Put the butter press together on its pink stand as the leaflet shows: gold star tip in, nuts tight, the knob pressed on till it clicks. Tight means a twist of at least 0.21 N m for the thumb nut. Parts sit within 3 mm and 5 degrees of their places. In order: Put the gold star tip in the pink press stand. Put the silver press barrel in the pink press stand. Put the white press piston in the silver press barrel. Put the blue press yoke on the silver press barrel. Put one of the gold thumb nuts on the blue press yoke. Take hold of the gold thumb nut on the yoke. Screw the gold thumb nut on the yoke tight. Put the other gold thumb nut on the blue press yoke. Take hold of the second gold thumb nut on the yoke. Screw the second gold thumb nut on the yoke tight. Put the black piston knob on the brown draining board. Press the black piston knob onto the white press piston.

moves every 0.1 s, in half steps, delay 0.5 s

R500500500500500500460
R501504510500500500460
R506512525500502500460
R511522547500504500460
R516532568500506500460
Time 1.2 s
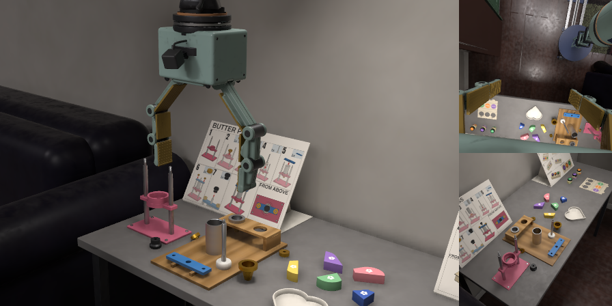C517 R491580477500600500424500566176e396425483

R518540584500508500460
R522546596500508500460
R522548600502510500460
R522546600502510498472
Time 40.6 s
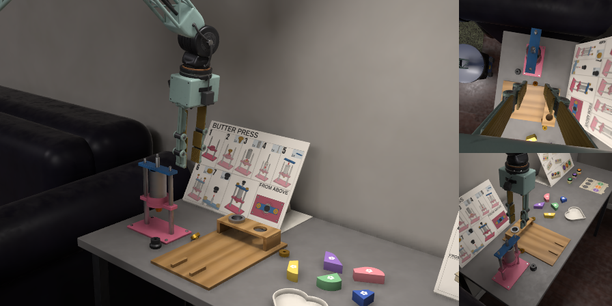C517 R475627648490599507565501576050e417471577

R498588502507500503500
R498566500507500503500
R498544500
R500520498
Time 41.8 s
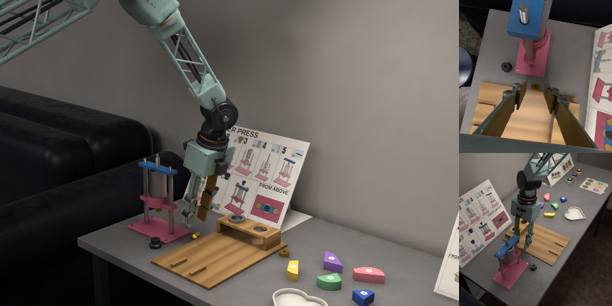C517 R479670646481597516563500577050e437498582

R495526505
hold
hold
R500500500
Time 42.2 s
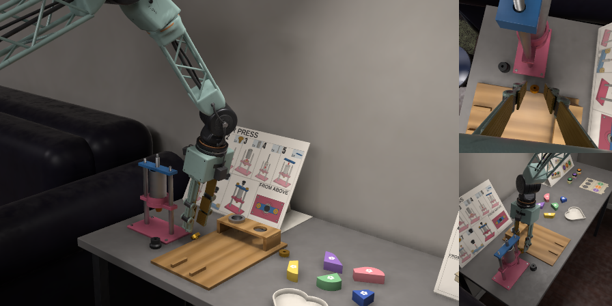C517 R478676647480597515563501577050e438504585

hold
R500502500500500500460
R500500500500500500460
R500500500500500500460
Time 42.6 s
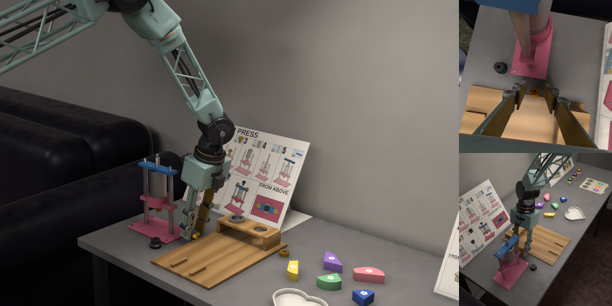C517 R477681648481597515563500577050e439506586

R500500500500500500460
R500500500500500500470
hold
R500498500
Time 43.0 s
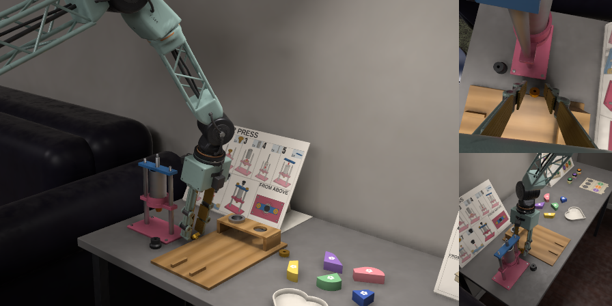C517 R477681648481597516563500577048e439506586

R500486500
R500470500
R500448500
R500428500
R500408500
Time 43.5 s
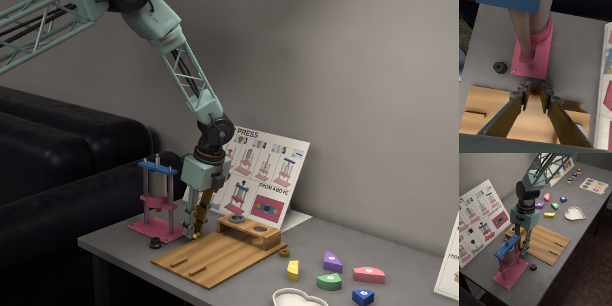C517 R477681648481597516563500577027e439506586

R500396500
R500390500
R500390500499498504500
R498388502501498510500
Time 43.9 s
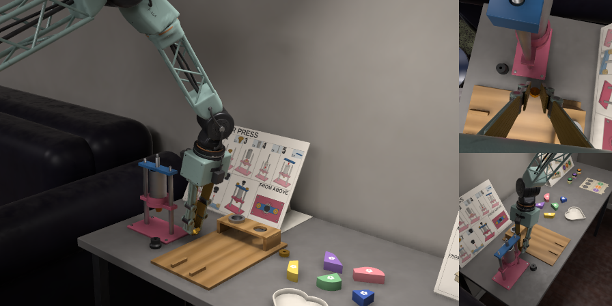C517 R477675648481597516563500577027e437502585

R494390503506496517500
R483392510514492526500
R469400521519490536500
R450412533522490539500
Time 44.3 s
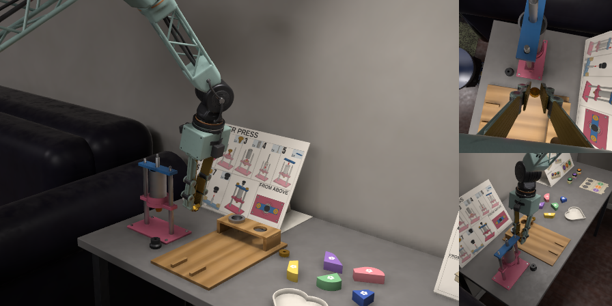C517 R477652648482597516564499577027e430484578

R433428544524490541500
R419448554526490541500
R413466559528492540500
R410484561528492540500
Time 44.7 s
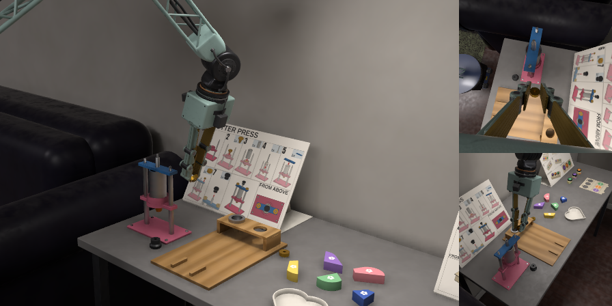C517 R475632649474594520562501579027e428477573

R409500559528492540500
R426528549525494537500
R448548534523496533500
R474550518517498524500
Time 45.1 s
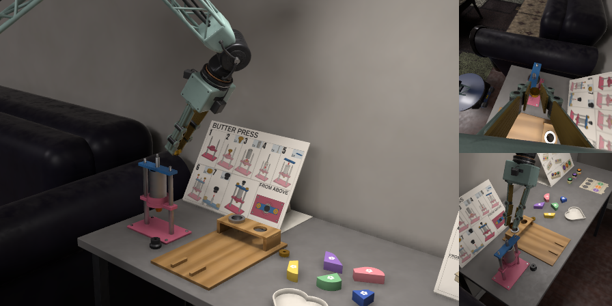C517 R462617657451582530555503583027e430478572

R491540505512500514500
R498522500
hold
R500502500
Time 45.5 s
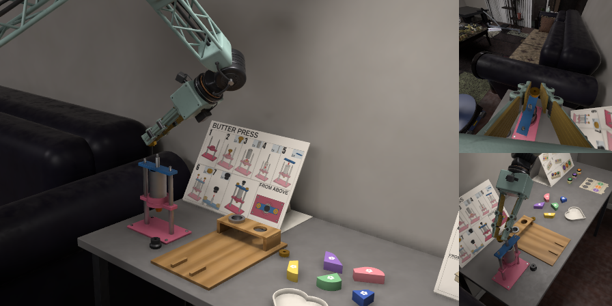C517 R445616668432562538550502587027e433488578

hold
hold
hold
R500498500498500498500
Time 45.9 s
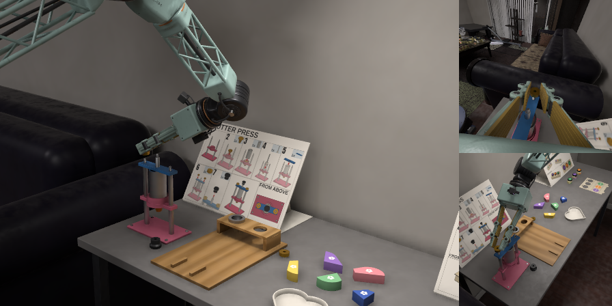C517 R441624671425550542549500587027e439500581

hold
hold
hold
R500502500
hold
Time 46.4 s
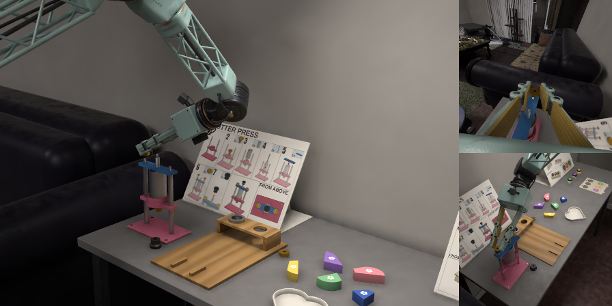C517 R441624671425551542549500587027e439499581

R500502500
hold
hold
R500502500
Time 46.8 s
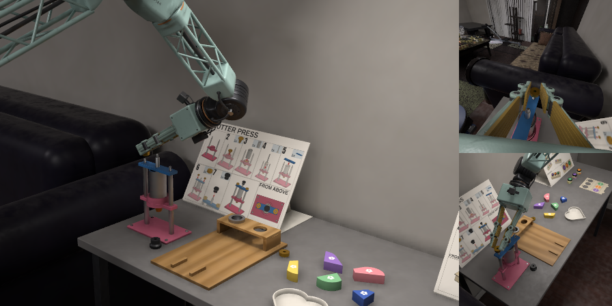C517 R441624671425552542549500587027e439499581

hold
hold
R500500498
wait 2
R500506500
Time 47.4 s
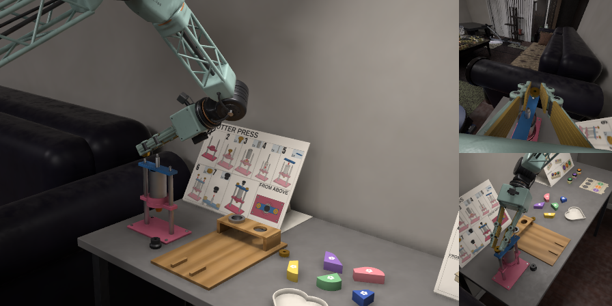C517 R441625671425552542549500587027e439499581

R498510502
R498514502
R500512500
R502514498
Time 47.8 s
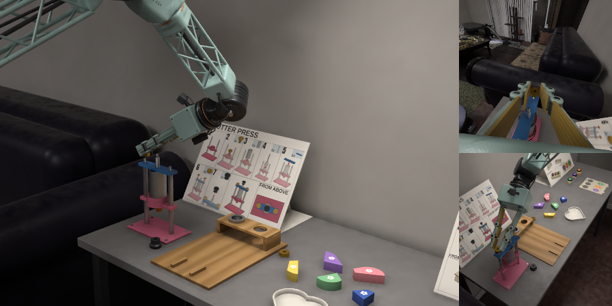C517 R441625671425552542549500587027e439499581

R500514500
hold
hold
hold
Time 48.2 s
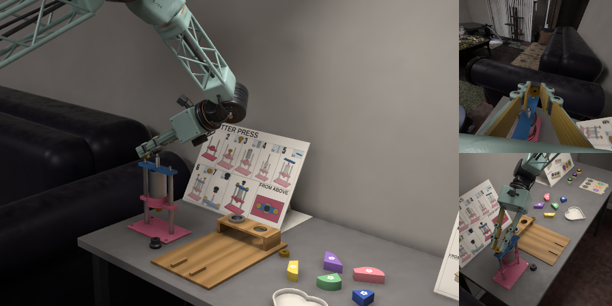C517 R441626671425552542549501587027e439501581

R500500500500500500513
hold
hold
hold
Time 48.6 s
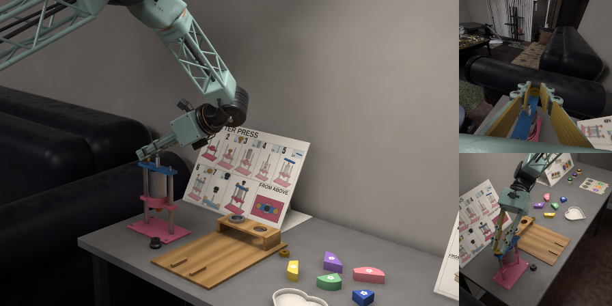C517 R441629671425551542549500587027e440502582

hold
hold
R500492500
R500478500
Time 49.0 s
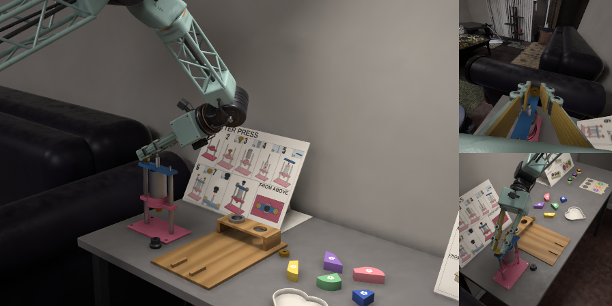C517 R441629671425552542549500587027e440502582

R500466500505494491500
R500464500511486480500
R498462500518478467500
R500464500523472460500
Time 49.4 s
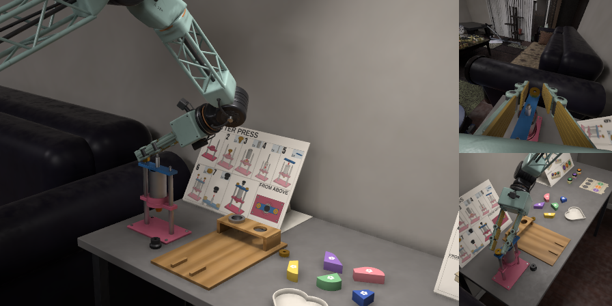C517 R441629671425552542549500587040e440502582

R500464500524466456500
R500466500522462454500
R498464502520460455500
R498464500518460455500
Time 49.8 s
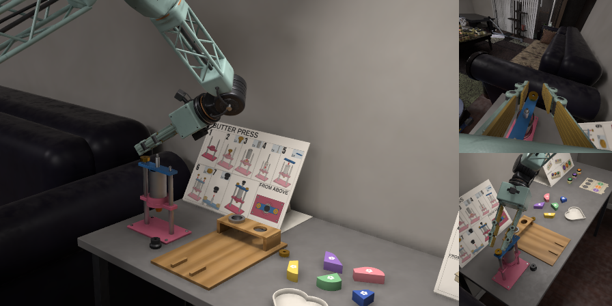C517 R441622671427556540543491590040e437496581

R498466500516458457500
R496466503514456460500
R495476505513454460500
R489494506511454460500
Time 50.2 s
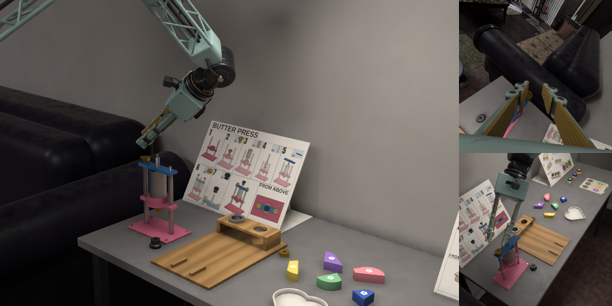C517 R441615671437570535514466593040e428483579

R487514506509452460500
R491528505507450463500
R495534505505450463500
R496536503503450465500
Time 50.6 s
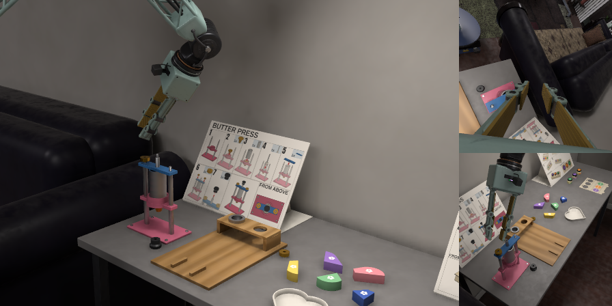C517 R441608671450582528475455586040e417472578

R496534501501448465500
R500536500497448466500
R498536500496446468500
R500536500494446469500
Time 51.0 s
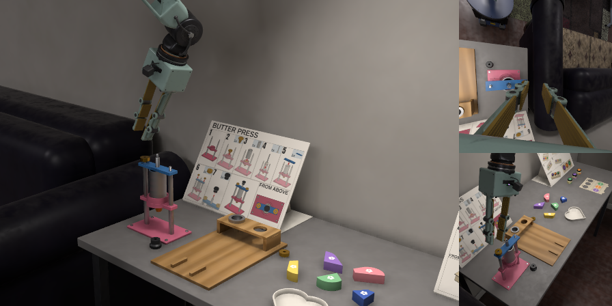C517 R439613672466592519432463564040e406466582

R500534500492448471500
R500532500492450473500
R500532500493460479500
R498534498494478487500
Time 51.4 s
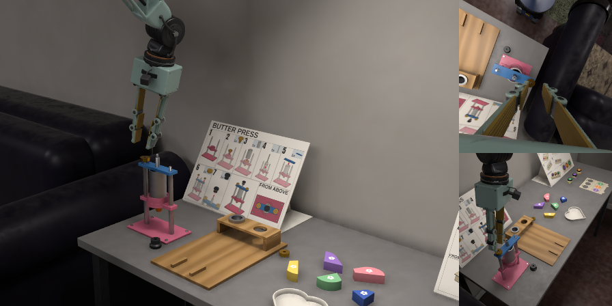C517 R439620672482598509407480532040e399466588

R498528498497492492500
R500516498
hold
hold
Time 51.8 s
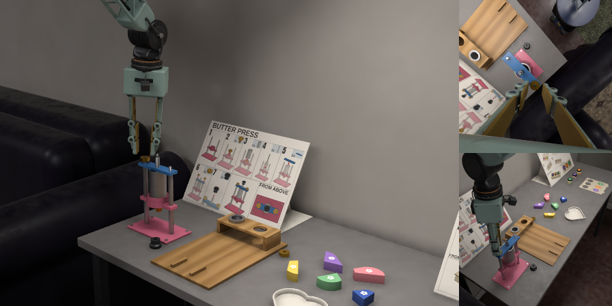C517 R439625672496600502400496501040e394467592

hold
R500500500500500500460
hold
hold
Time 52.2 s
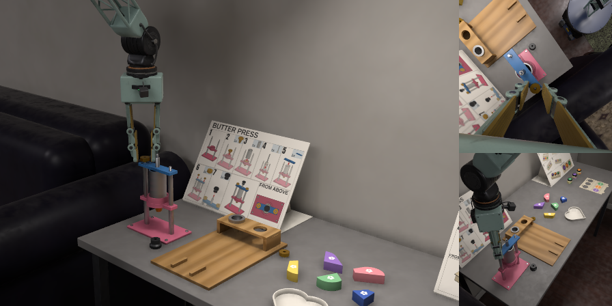C517 R439630672500600500400500494040e392469595

hold
hold
hold
R500500500498518500500
R500500500500550500500
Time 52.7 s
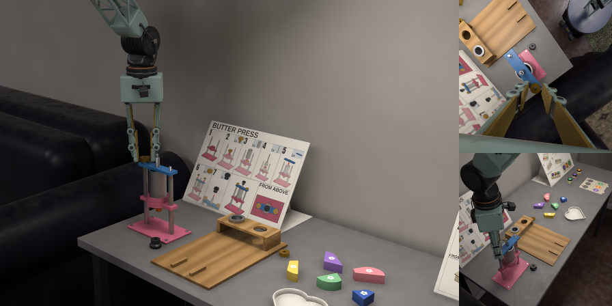C517 R439630672500600500400500494032e392469595

R500500500500574500500
R500500500502584500500
R500500500500584500500
R500500500500584500500
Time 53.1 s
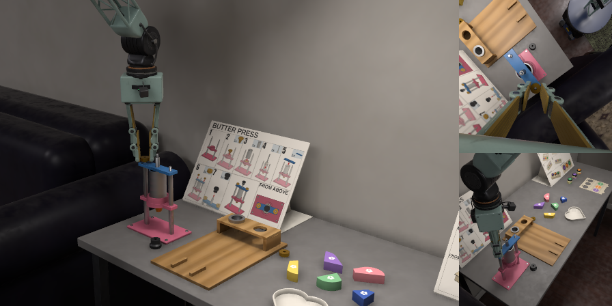C517 R439630672500600500400500495028e392469595

R500500500500584500500
R500500500500584500500
R500498500500582500500
R500498500500582500500
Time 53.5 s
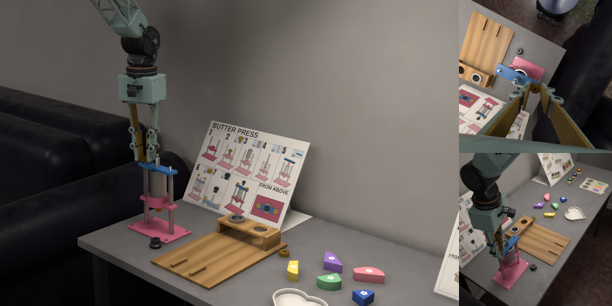C517 R439630672500600500415501553028e392469595

R500498500500584500500
R500498500500584500500
R500498500500584500500
R500498500500584500500
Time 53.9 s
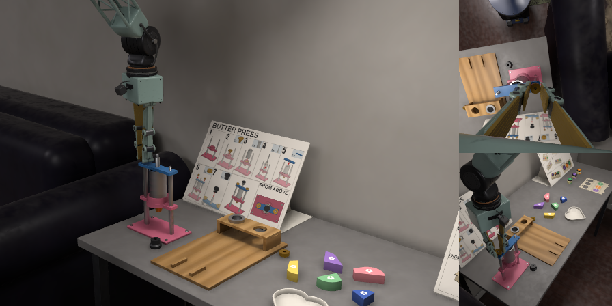C517 R439630672500600500453501588028e392469595

R500498500500584500500
R500498500500582500500
R500498500500584500500
R500498500500584500500
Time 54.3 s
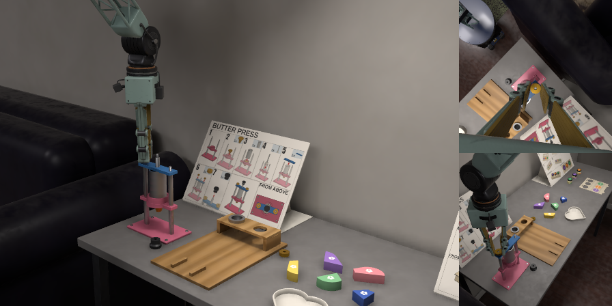C517 R439630672500600499519501598028e392469595

R500498500500584500500
R498498500500582498500
R500498500500584498500
R500498500502584500500
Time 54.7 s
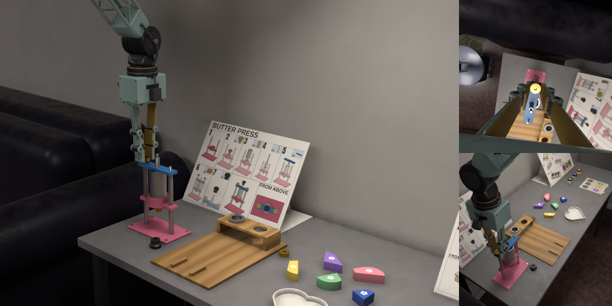C517 R439630672500600499571500570028e392469595

R500498500502584500500
R500498500500576500500
R498498500498546500500
hold
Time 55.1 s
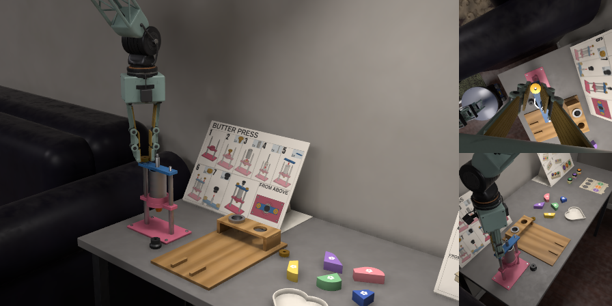C517 R439630672500600499599500517028e392469596

hold
R500498500500500500510
R500498500500500500508
hold
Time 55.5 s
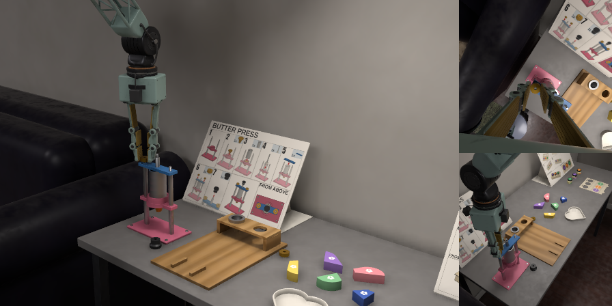C517 R439630672500600499595500469028e392469595

hold
hold
hold
hold
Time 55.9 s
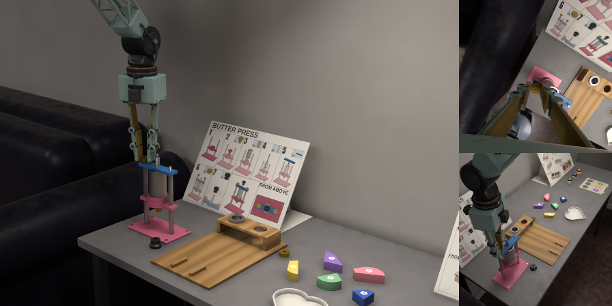C517 R439630672500600500594500467038e392469595

R500502500500480500500
R500502500500446500500
R500500500500424500500
R500498500500416500500
R500500500500416500500
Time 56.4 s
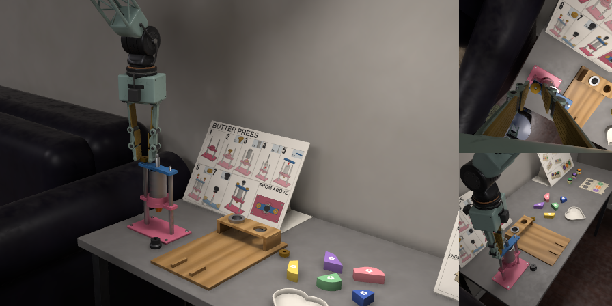C517 R439630672500600500594500467037e392469595

R500500500498416500500
R500500500498416500500
R500500500500416500500
R500500500500418500500
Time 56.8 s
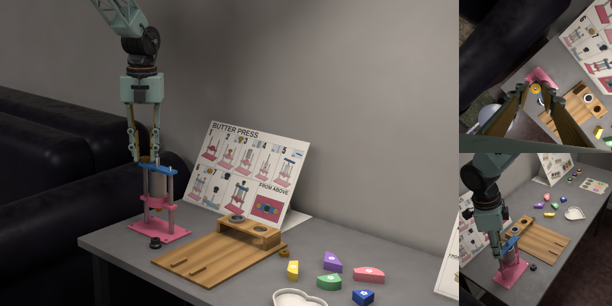C517 R439630672500600500600500505037e392469595

R500500500500418500500
R500500500500416500500
R500500500500416500500
R500500500500416500500
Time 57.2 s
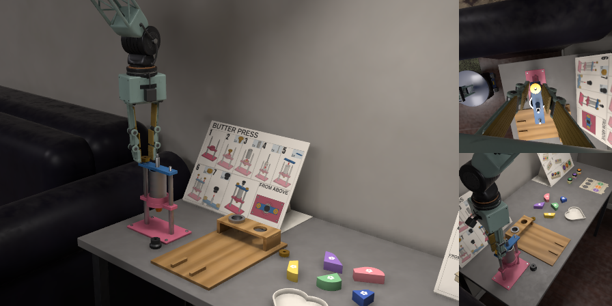C517 R439630672500600499579500562037e392469595

R500500500500418500500
R500500500500418500500
R500500500498416500500
R500500500498416500500
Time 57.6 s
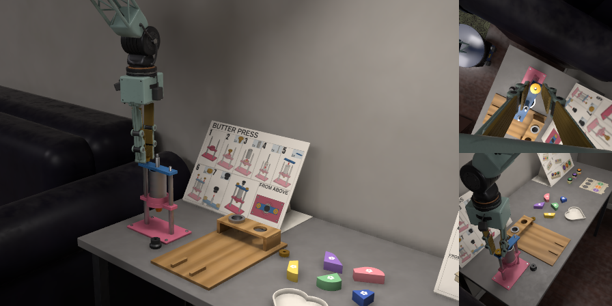C517 R439630672501600500523500597037e392469595

R500500500500416500500
R500500500500418500500
R500500500500416500500
R500500500500416500500
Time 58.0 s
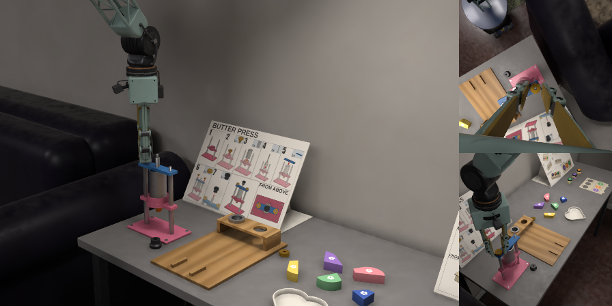C517 R439630672500600500464500593037e392469595

R500500500500416500500
R500500500500418500500
R500502500498418500500
R500500500498416500500
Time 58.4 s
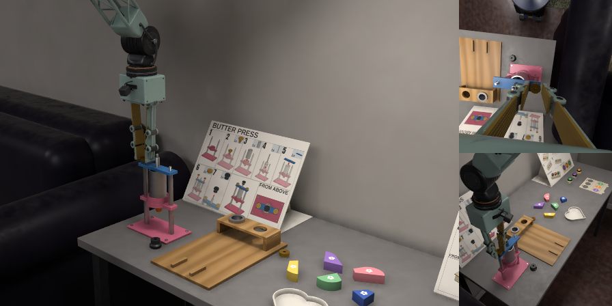C517 R439630672501600500417501556037e392469595

R500498500500416500500
R500500500500416500500
R500500500500418500500
R500500500500418500500
